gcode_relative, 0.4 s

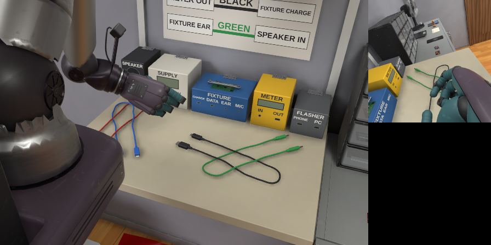R 478 -75 145, 73 -36 -57, -44 -90 0, 13, tips 17 27 106, 17 67 108, 6 43 74, -10 40 66, -22 39 59. Base. Camera -256 -307 579, 80 23 -55, 28 -96 1

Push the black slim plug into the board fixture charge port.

G91 G1 X2.1 Y-4.5 Z-4.4 A0.5 B1.2 C5.5 S13.3
M100 (base) 0.1 -0.3 0.0
